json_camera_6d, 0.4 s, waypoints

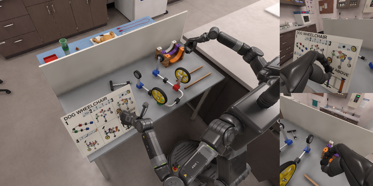R 372 -329 1386, -30 75 58, -71 -59 39, 19, tips 15 29 124, 23 63 126, 6 62 125, -10 43 56, -22 42 51. L -69 129 1096, 3 2 100, 97 23 -3, 21, tips 14 -28 124, 24 -64 125, 7 -64 125, -10 -43 56, -22 -42 51. Base. Camera 1179, 3 -59 -81
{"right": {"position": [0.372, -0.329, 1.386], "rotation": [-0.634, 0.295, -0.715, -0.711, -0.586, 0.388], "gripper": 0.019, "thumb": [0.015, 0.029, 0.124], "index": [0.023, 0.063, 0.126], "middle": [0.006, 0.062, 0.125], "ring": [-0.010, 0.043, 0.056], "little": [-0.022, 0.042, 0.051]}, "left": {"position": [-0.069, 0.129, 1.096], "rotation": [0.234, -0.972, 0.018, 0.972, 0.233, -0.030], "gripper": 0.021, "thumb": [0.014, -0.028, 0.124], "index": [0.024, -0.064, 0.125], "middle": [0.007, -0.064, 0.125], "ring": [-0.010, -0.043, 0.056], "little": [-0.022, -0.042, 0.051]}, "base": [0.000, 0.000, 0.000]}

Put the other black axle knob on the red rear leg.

{"right": {"position": [0.359, -0.299, 1.386], "rotation": [-0.557, 0.117, -0.822, -0.695, -0.607, 0.385], "gripper": 0.004, "thumb": [0.017, 0.043, 0.121], "index": [0.022, 0.052, 0.122], "middle": [0.006, 0.058, 0.123], "ring": [-0.011, 0.042, 0.056], "little": [-0.021, 0.042, 0.051]}, "left": {"position": [-0.045, 0.125, 1.113], "rotation": [-0.114, -0.986, -0.122, 0.956, -0.075, -0.283], "gripper": 0.006, "thumb": [0.016, -0.043, 0.120], "index": [0.023, -0.057, 0.123], "middle": [0.006, -0.058, 0.123], "ring": [-0.010, -0.043, 0.056], "little": [-0.021, -0.042, 0.051]}, "base": [0.000, 0.000, 0.000]}
